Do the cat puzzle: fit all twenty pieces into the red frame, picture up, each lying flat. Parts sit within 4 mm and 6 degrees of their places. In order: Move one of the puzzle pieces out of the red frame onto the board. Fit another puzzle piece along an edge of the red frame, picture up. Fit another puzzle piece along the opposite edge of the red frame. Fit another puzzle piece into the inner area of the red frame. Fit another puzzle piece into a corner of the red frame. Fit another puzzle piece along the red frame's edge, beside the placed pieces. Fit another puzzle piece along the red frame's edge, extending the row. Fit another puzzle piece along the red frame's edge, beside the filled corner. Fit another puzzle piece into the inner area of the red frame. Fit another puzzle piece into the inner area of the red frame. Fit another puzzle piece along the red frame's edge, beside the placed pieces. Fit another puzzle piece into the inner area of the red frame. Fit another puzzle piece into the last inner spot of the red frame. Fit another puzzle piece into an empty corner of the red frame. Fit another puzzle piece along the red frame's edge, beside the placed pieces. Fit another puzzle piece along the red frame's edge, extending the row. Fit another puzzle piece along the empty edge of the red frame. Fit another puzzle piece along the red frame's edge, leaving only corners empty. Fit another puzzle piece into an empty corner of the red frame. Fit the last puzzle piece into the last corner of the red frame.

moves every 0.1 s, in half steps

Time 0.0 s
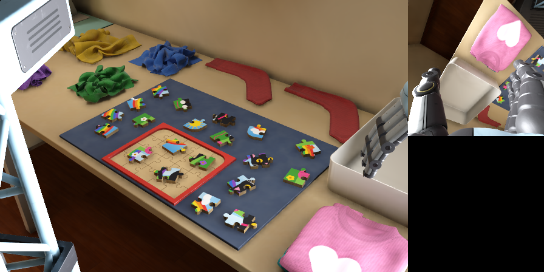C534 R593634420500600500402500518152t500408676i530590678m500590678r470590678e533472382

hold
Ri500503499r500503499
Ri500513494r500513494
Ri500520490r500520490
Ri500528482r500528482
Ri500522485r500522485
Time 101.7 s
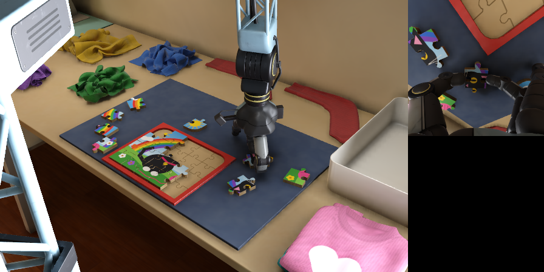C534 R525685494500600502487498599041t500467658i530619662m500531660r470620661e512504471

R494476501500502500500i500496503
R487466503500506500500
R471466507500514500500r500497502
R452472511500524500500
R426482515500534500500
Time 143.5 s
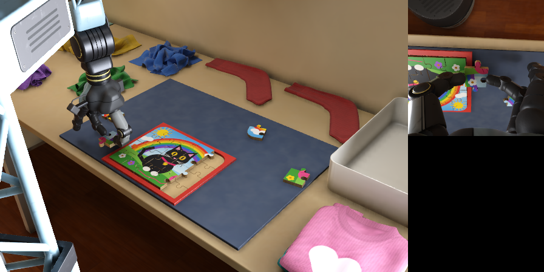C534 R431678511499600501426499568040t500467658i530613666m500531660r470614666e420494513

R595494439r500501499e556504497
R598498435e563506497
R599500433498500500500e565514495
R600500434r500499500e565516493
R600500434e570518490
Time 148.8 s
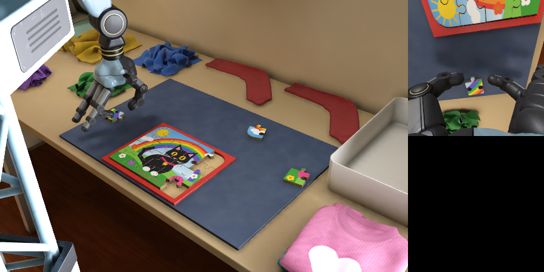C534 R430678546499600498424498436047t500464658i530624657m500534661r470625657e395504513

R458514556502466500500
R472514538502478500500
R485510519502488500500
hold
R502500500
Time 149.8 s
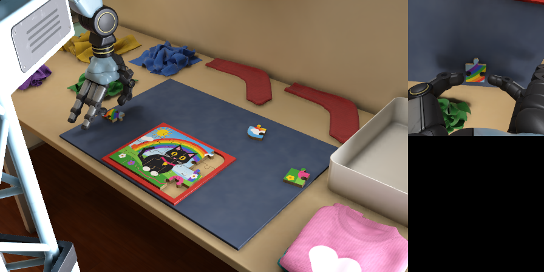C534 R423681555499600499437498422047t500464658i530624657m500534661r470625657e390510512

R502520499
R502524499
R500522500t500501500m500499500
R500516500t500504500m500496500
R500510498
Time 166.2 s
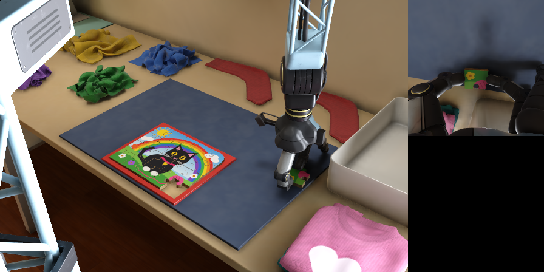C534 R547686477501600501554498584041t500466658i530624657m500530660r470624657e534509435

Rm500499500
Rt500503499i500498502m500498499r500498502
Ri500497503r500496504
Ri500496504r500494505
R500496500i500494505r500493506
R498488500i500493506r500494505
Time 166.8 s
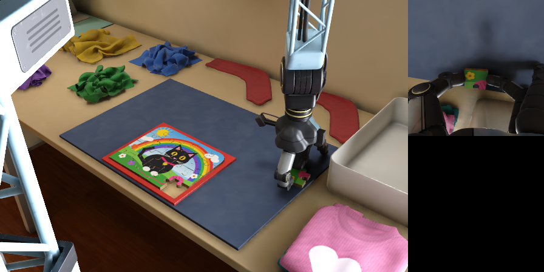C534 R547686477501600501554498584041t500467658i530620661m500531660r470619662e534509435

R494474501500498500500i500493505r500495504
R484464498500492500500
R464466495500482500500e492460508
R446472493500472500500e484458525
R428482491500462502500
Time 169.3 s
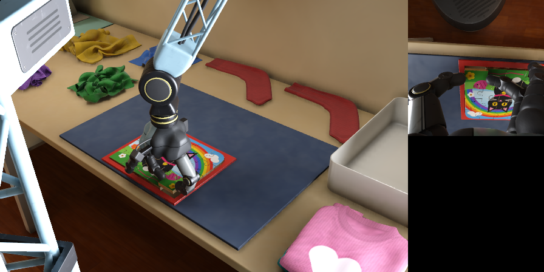C534 R472682468498600501425498566041t500467658i530613666m500531660r470614666e523509455

hold
hold
R502504499500502498500
R502508499
R502510499
R502510500
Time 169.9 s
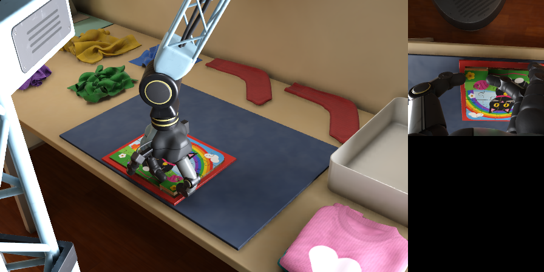C534 R473683468499600501426499567041t500467658i530613666m500531660r470614666e524510455

R500508500500502500500
R498508500t500501500
R500506500m500499500
R500506500t500499500m500501500
hold
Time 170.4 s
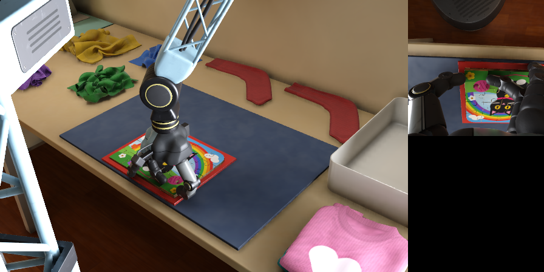C534 R473685468499600502426498568041t500467658i530613666m500531660r470615665e524512454

Rt500498500m500502500
Rt500498500m500502500
Rt500497500m500502500
Rt500498500
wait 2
R500494500
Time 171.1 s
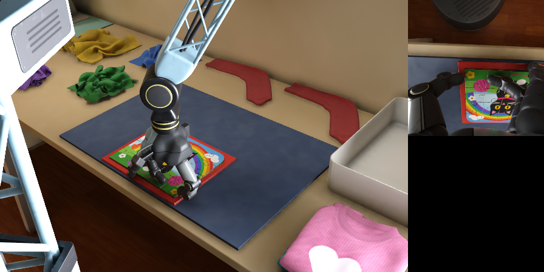C534 R473685468499600502427498568046t500464658i530613666m500533660r470615665e525513454

R500482500
R500464500i500501500
R498446500t500498502i500506496m500502502r500505496
R500424500t500494507i500508494m500506507r500508494
R498408500t500492512i500508494m500505510r500508493
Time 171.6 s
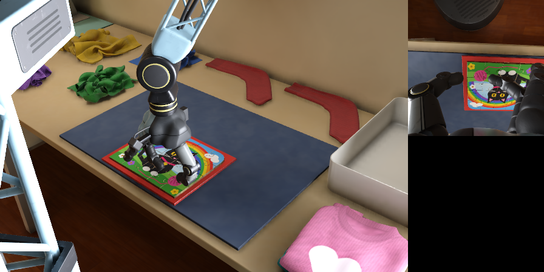C534 R473671468499600502427498568054t500460662i530619662m500537664r470620661e524501453

R500398500t500489516i500506495m500509515r500506495e473386500
R498396500t500491512m500505510e465380502
R500406500m500507507e461388501
R498420500t500496503i500502498r500501499e461404501
R500446500t500499500e469434501
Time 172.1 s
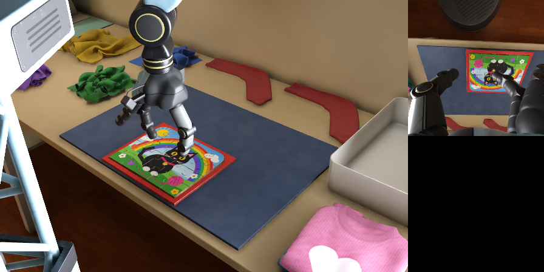C534 R473648468499600502426498568076t500448677i530623658m500547678r470624657e516473452

R500470502t500501499e481462502
R500490500e489484503
R500496500e495494503
Re498498501
hold
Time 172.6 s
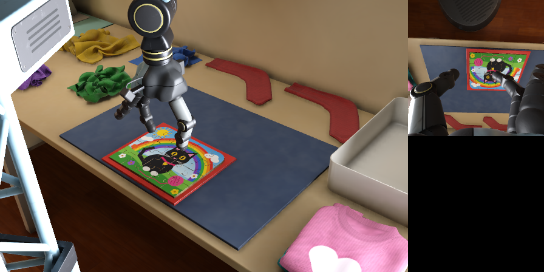C534 R473645468499600501426499568074t500450676i530623659m500548678r470625657e513468452

hold
hold
hold
hold
hold
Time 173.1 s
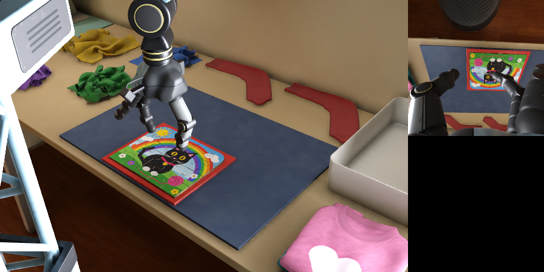C534 R473645468499600501426499568074t500450676i530623659m500548678r470625657e513468452

hold
hold
hold
hold
hold
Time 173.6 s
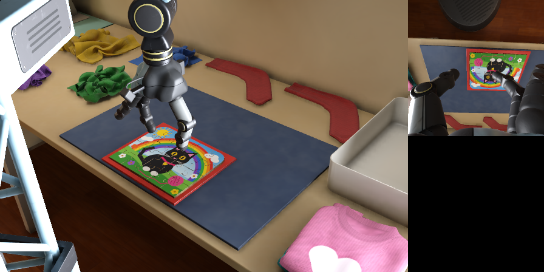C534 R473645468499600501426499568074t500450676i530623659m500548678r470625657e513468452

done
